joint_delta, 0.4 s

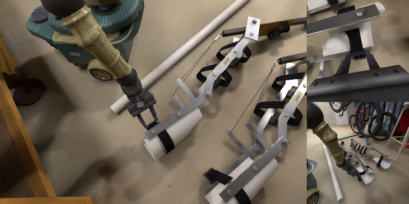R joints 80 58 17 120 2 -30 149, 303 -469 117, 36 -46 -81, -73 -68 6, 45. Torso joints 9. Camera 434 -731 871, -15 42 -89, 99 13 -11

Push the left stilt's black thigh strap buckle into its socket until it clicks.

R503527499495494479495485
